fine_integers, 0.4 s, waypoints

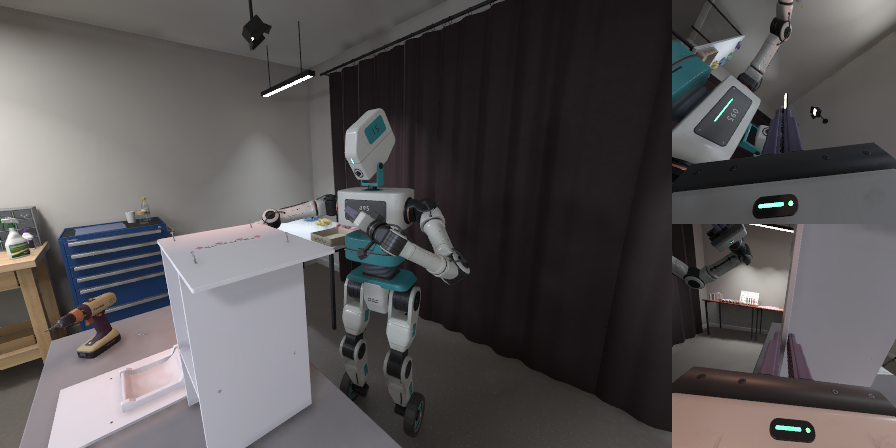R 592 -201 248, 30 95 1, 95 -30 0, 13. L 388 71 533, -50 -84 21, 77 -31 56, 2. Base. Camera 1218 576 703, -81 -55 -22, -56 83 -3
59163,-20146,24764,-14268,-10410,-14375,1259,38779,7067,53285,14403,3157,-12432,237,0,0,0

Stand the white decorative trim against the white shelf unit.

59156,-20157,24761,-14263,-10412,-14371,1259,40803,3731,53601,18609,2067,-7655,35,6,-2,-4
